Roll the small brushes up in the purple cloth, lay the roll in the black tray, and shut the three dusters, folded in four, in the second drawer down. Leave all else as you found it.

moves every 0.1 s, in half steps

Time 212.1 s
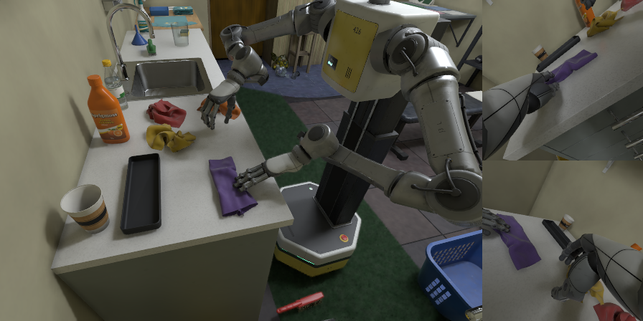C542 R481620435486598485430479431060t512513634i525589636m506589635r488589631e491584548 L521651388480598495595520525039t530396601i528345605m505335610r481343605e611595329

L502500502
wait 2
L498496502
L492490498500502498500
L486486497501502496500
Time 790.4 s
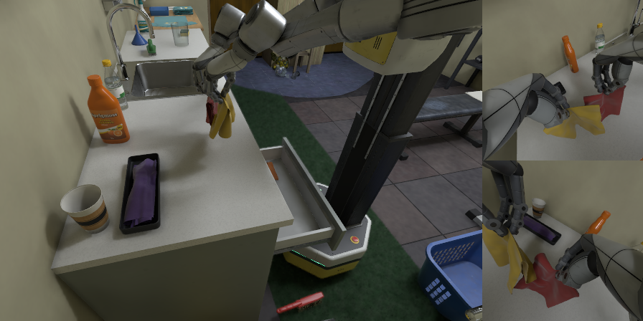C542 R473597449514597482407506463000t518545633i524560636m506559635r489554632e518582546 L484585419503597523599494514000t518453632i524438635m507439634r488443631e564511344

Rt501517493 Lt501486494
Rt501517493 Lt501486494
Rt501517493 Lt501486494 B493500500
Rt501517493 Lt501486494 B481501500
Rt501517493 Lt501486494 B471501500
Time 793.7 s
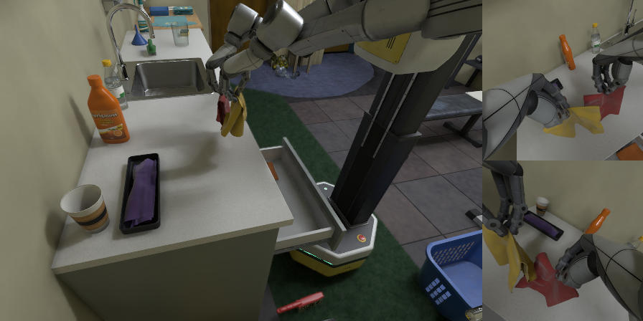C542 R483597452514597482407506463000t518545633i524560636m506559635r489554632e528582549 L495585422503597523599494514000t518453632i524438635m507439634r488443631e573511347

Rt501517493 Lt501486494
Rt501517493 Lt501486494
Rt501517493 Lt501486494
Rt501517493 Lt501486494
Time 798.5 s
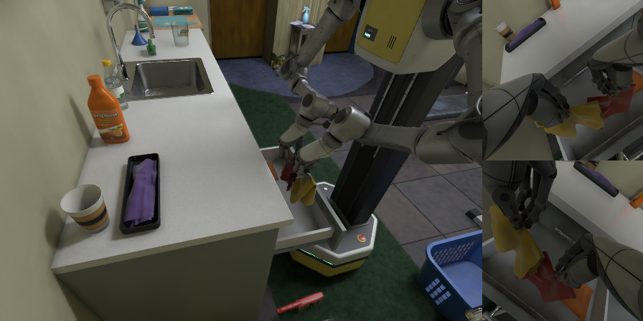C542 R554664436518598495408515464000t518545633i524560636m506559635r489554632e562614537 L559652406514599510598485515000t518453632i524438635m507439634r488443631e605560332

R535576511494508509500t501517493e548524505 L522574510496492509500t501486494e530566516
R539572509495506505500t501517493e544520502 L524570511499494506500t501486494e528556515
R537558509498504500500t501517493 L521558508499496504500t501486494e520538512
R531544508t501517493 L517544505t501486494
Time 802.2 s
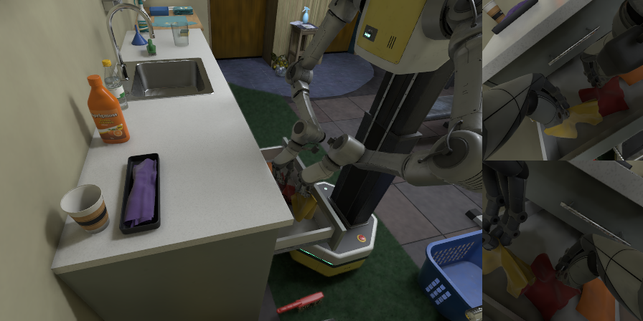C542 R548692434517598487406513467000t518545633i524560636m506559635r489554632e568617535 L565677409513599510597485519000t518453632i524438635m507439634r488443631e610578339

R471524494t501517493 L496516499502500498500t501486494
R471524494496502501500t501517493 L494516501t501486494
R471528492496502501500t501517493 L494516501t501486494
R474530495496500499500t501517493 L492516498t501486494
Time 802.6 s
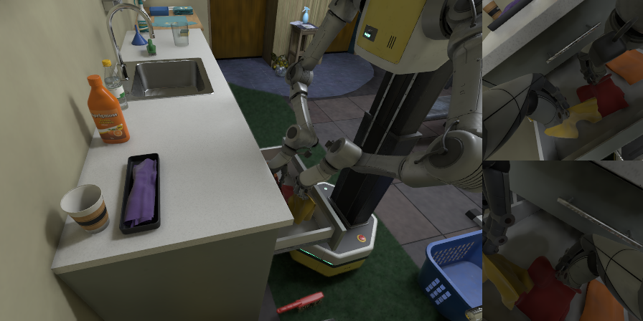C542 R542697432517597484406512467000t518545633i524560636m506559635r489554632e567617532 L564680408514598511597484519000t518453632i524438635m507439634r488443631e609579340

R474530495496500501500t501517493 L490516498502500500500t501486494
R476532495496500501500t501517493e495498483 L486516497t501486494
R478534496496500501500t501517493e496498481 L484514497504498503500t501486494
R478534498496502501500t501517493 L482516497t501486494
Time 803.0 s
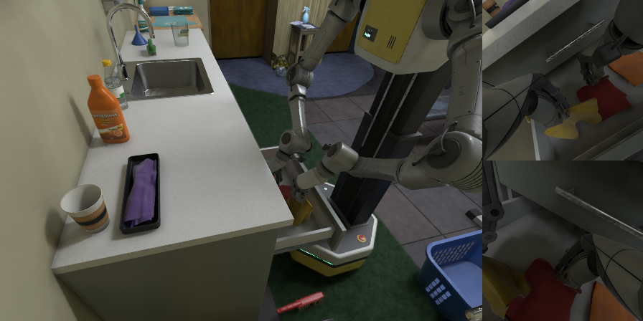C542 R537704431517597482406511467000t518545633i524560636m506559635r489554632e567617528 L561683407513598513597485519000t518453632i524438635m507439634r488443631e609580341

R478532498t501517493 L484516497502500502500t501486494
R484526497496500499500t501517493 L486514497502500502500t501486494
R488520500t501517493 L490508498502500502500t501486494
R494512501t501517493 Lt501486494
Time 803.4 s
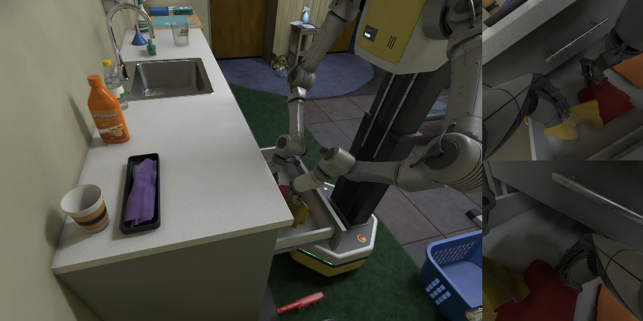C542 R534708430518596480406510467000t518545633i524560636m506559635r489554632e568617525 L558685407511598515597486519000t518453632i524438635m507439634r488443631e609581342

Rt501517493 L498502502t501486494
R500502502500500502500t501517493 Lt501486494
R500502502t501517493 Lt501486494
Rt501517493 Lt501486494
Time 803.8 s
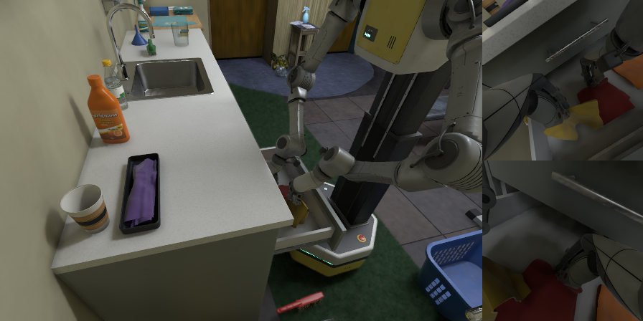C542 R534709430517597480406510467000t518545633i524560636m506559635r489554632e568617524 L558685407511598515597486519000t518453632i524438635m507439634r488443631e609581342

Rt501517493 Lt501486494
R500502500t501517493 Lt501486494
Rt501517493 Lt501486494
Rt501517493 Lt501486494
Rt501517493 Lt501486494
Rt501517493 Lt501486494
Rt501517493 Lt501486494
Rt501517493 Lt501486494
Rt501517493 Lt501486494
Rt501517493 L502500502t501486494
Rt501517493 L504496503498500498500t501486494
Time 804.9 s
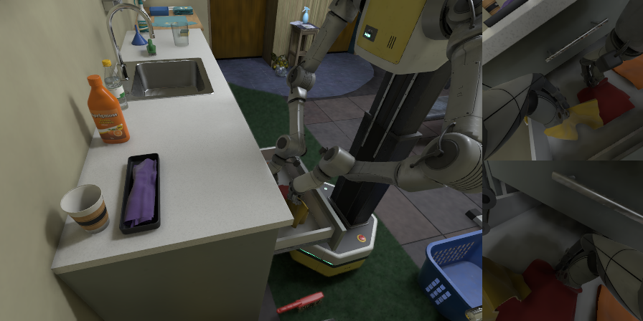C542 R534708430517597480406510467000t518545633i524560636m506559635r489554632e568617524 L558685407511598515597486519000t518453632i524438635m507439634r488443631e609581342

Rt501517493 L507492505497500495500t501486494
Rt501517493 L509488508495498493500t501486494
Rt501517493 L511488508493498493500t501486494
Rt501517493 L513488509493500493500t501486494e482482497
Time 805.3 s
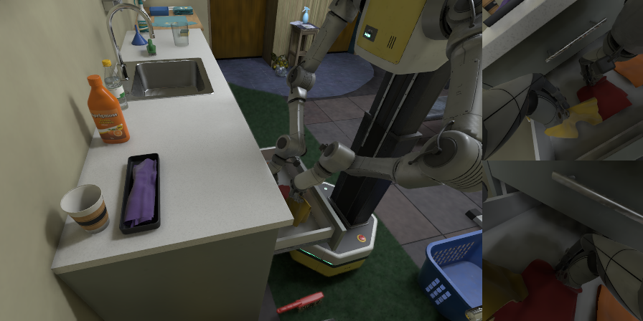C542 R534709430517597480406510467000t518545633i524560636m506559635r489554632e568617524 L560683408515598512596483520000t518453632i524438635m507439634r488443631e607580342

Rt501517493 L517490507493500493500t501486494e484484497
Rt501517493 L517494507495500493500t501486494e491488496
Rt501517493 L519498510497500493500t501486494e494492497
Rt501517493 L519500510497500493500t501486494
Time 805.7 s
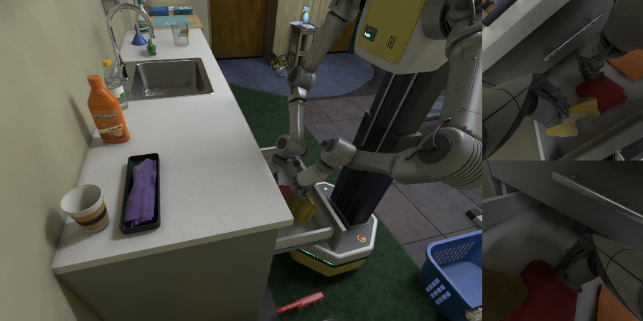C542 R534709430517597480406510467000t518545633i524560636m506559635r489554632e568617524 L564681409520598509595479521000t518453632i524438635m507439634r488443631e604579342

Rt501517493 L519500508497500493500t501486494
Rt501517493 L515502507t501486494
Rt501517493 L509502506498500498500t501486494
Rt501517493 L506502503498500498500t501486494
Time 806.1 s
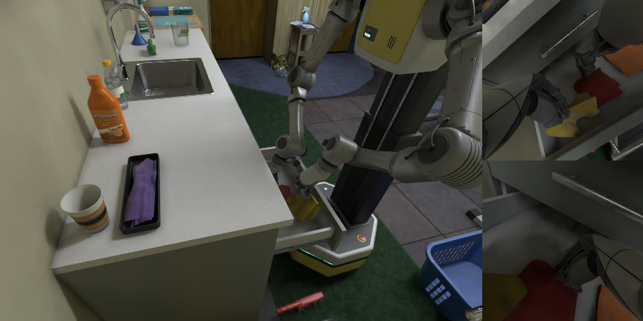C542 R534709430517597480406510467000t518545633i524560636m506559635r489554632e568617524 L567681410523597507595476521000t518453632i524438635m507439634r488443631e604579342

Rt501517493 L502502502t501486494
Rt501517493 Lt501486494
Rt501517493 Lt501486494
Rt501517493 Lt501486494
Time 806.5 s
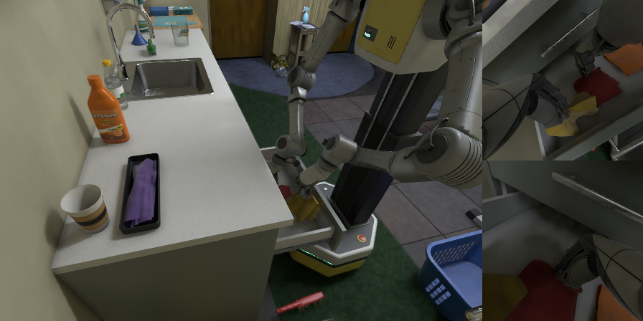C542 R534708430517597480406510467000t518545633i524560636m506559635r489554632e568617524 L567681410523597507595476521000t518453632i524438635m507439634r488443631e604579342

Rt501517493 Lt501486494
Rt501517493 Lt501486494
Rt501517493 Lt501486494
Rt501517493 Lt501486494
Rt501517493 Lt501486494
Rt501517493 L496504499500500502500t501486494
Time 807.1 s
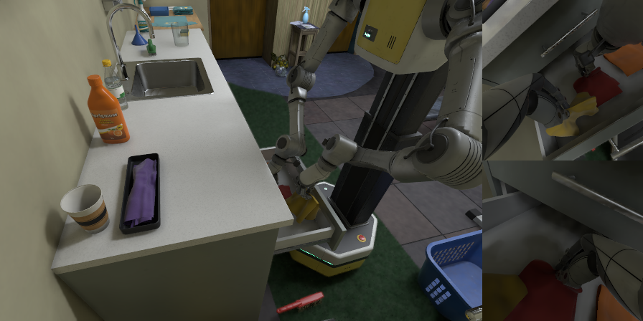C542 R534708430517597480406510467000t518545633i524560636m506559635r489554632e568617524 L567681410523597507595476521000t518453632i524438635m507439634r488443631e604579342

Rt501517493 L490508498501500504500t501486494
Rt501517493 L483512495503500507500t501486494
Rt501517493 L477516492502500509500t501486494
Rt501517493 L471516490504500509500t501486494
